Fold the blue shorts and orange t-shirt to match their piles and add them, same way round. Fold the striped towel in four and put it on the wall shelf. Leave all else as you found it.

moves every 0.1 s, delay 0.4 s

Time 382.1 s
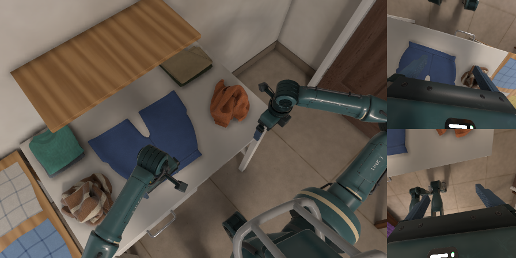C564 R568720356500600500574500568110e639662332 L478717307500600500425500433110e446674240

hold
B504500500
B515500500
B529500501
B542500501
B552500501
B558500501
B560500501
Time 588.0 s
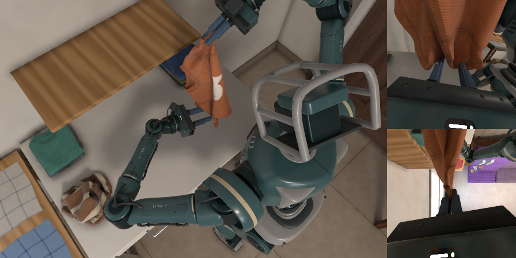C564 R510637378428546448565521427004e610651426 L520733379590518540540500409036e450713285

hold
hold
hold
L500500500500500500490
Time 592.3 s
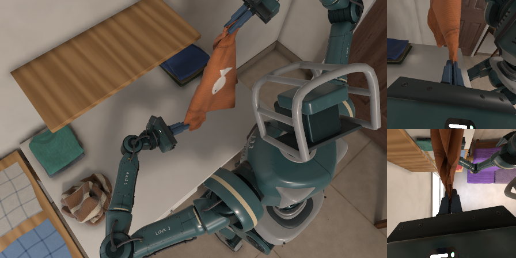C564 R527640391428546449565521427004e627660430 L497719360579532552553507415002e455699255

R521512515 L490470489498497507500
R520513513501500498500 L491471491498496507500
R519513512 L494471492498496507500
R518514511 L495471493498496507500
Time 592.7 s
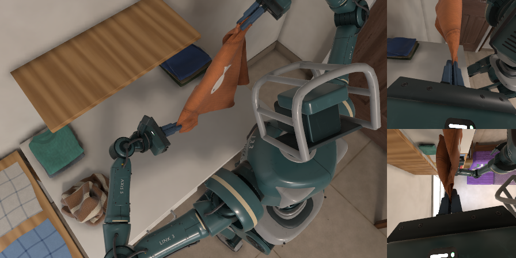C564 R537644397428547449565521427004e634666430 L491707353572542555557511418002e458696248

R517517510501500499500 L496471494497496507500
R517520509 L497471493497496507500
R516523508501500499500 L498470493497496507500e498487506
R516525508 L498470493497495507500
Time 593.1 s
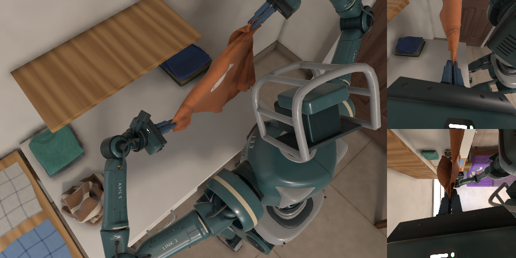C564 R545649403429549450565521427004e642672430 L487694349564551558560515421002e459693247

R516528507501500499500 L499470493496495508500
R515528506 L499470494496496508500
R512524505 L500475495497497506500
R509517504500501498500 L501482497497498504500
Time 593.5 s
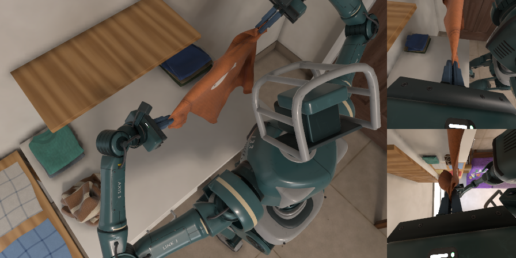C564 R552658406429550451566521428004e650680428 L486681346554560559563518424002e458688250

R504509502 L500490498499499502500
R501503501501500499500 L499497499500499501500
hold
R501499501
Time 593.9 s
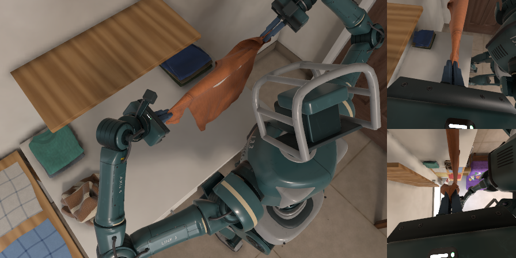C564 R558670408429551451566521428004e657686425 L487670344544568559565520427002e456682256

hold
hold
hold
hold
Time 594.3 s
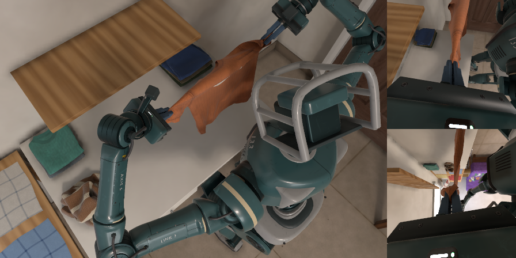C564 R559671408430552451566521428004e657686425 L487668344542569558566521428002e456682257

hold
hold
hold
hold
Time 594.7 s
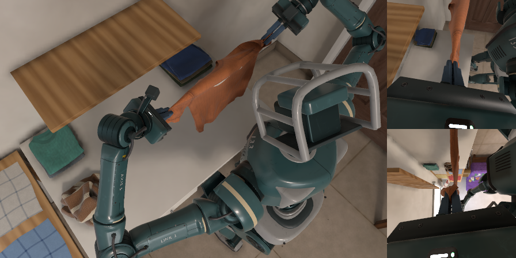C564 R559671408430552451566521428004e657686425 L487668344542569558566521428002e456682257

hold
hold
hold
hold
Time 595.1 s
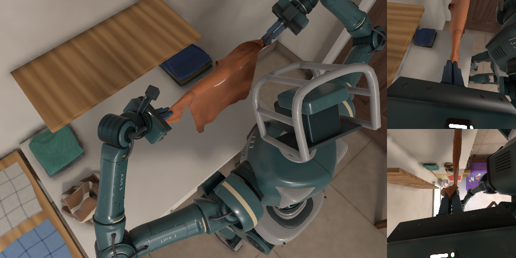C564 R559671408430552451566521428004e657686425 L487668344542569558566521428002e456682257

hold
hold
hold
hold
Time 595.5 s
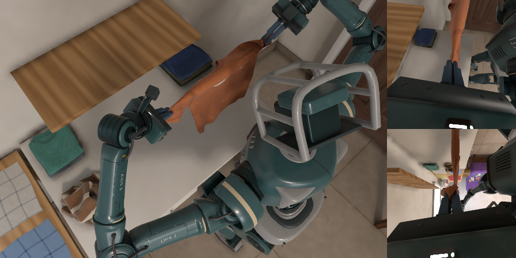C564 R559671408430552451566521428004e657686425 L487668344542569558566521428002e456682257

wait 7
R502510498499500499500 L502511497499500499500
R503520495 L506522496
R504525493498501498500 L508527495499501498500
R504523493 L507525495499501498500
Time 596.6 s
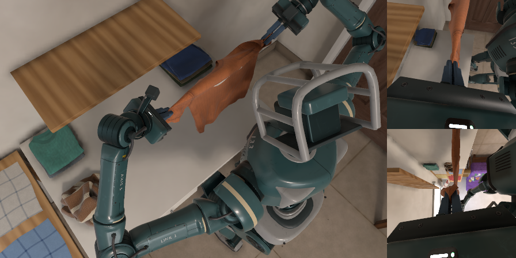C564 R559671408430552451566521428004e657686425 L487668344542569558566521428002e456682257

R502514496499500499500 L504516497499500499500
R501505499
hold
hold
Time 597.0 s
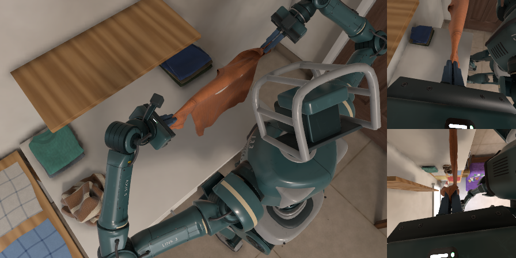C564 R560681405430552450566518427004e662690422 L490678342544569557566518427002e458686251

hold
hold
hold
B500502500
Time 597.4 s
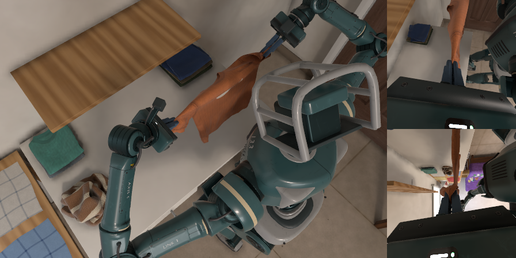C564 R560682405431552450566517427004e662691421 L490679342544570557566518427002e458686251

B500506500
B500512500
B500518500
B500523500
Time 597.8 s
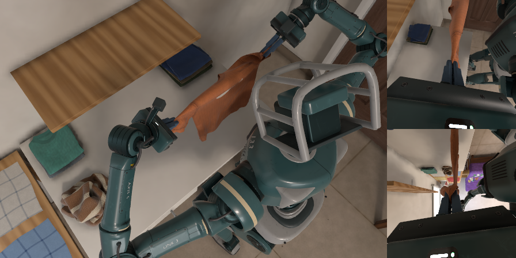C564 R560682405431552450566517427004e662691421 L490679342544570557566518427002e458686251

B500528500
L499501499 B500531500
B500534500
B500535500
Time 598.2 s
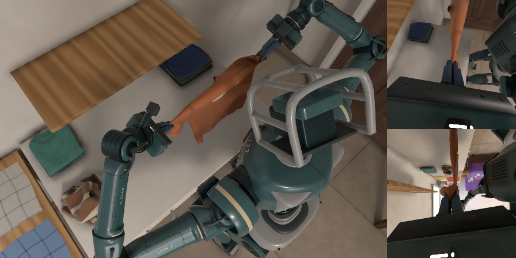C564 R555682400431552450566517427004e657691416 L485679337544570557566518427002e452686246

B500535500
B500534500
L500501500 B500533500
B500530500
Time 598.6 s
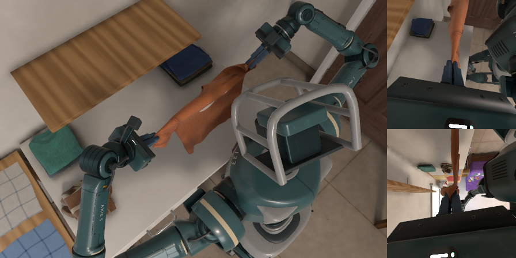C564 R544682390431552450566517427004e646691407 L474679327544570557566518427002e441686236

B500526500
B500521500
B500516500
B500511500
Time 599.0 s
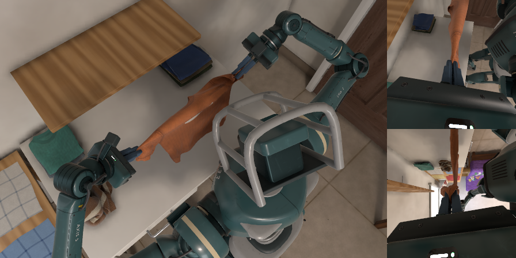C564 R533682381431552450566517427004e635691397 L463679317544570557566518427002e431686227

hold
hold
hold
hold
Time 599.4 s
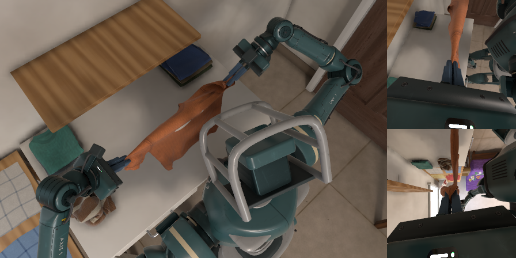C564 R528682376431552450566517427004e630691392 L457680312544569557566518427002e425687221

hold
hold
hold
R500500500 L500500500
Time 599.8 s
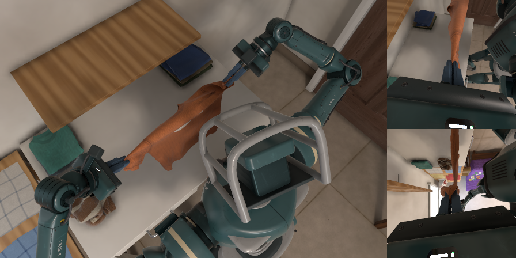C564 R528682376431552450566517427004e630691392 L458680312544570557566518427002e425687221

hold
hold
hold
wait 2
R498493500500500500500 L499504500501500499500
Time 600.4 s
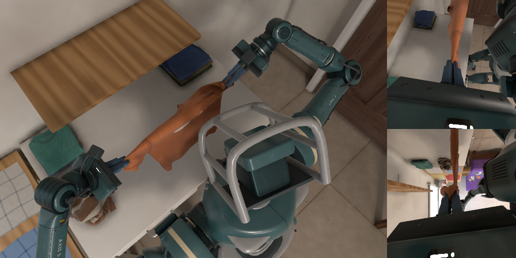C564 R528682375431552450566517427004e629691392 L458680312544570557566518427002e425687221

R495486499 L499509501501500498500
R491478498500500501500 L498513502502500497500
R488473497 L498517503503501496500
R487471495500500501500 L498519504503501495500
R486472494500500501500 L497519504503501495500
R485473494 L498519504503501495500
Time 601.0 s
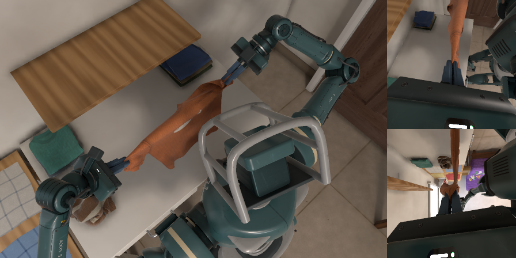C564 R525676375430551450566518427004e626688394 L457683313546567558566517427002e426688219

R485475493500500501500 L498518504503500494500
R484476492500500502500 L498518504503500494500
R484477491e483483504 L500518505504501494500
R483478490499500501500e482482503 L502519507504501494500
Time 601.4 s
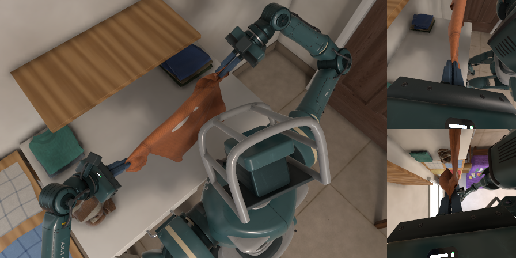C564 R519664373430550450566518427004e617682399 L456691315552561560566515426002e428692215

R482478489499500501500e481482502 L503518508503501494500
R481479488 L504518510503501494500
R480480487500500501500 L506518512504500494500
R479481485500500502500 L509518514504500493500
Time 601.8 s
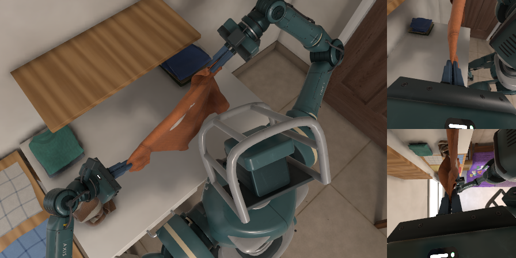C564 R512654369429549449566519427004e609674402 L456700317558553562566513426002e430694212

R479481484 L511518515504501493500
R478482484499500501500 L511518516504501493500
R478484484499500501500 L511517516504500493500
R482488486 L509514513503500494500
